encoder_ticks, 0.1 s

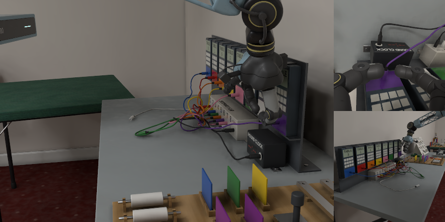R joints 47 80 56 58 -39 64 -114, 886 -262 138, 8 34 -94, -31 90 30, 16, tips 0 -21 157, 30 124 157, 0 19 160, -30 125 157. Torso joints 628. Base. Camera 704 -1193 411, -5 96 -27, 100 4 -3
2577,2958,2682,2702,1600,2775,750,16,0,-21,157,30,124,157,0,19,160,-30,125,157,628,0,0,2048

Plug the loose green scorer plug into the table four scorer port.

2598,2947,2682,2743,1596,2750,780,19,0,-23,157,30,124,157,0,21,160,-30,124,157,629,0,0,2048
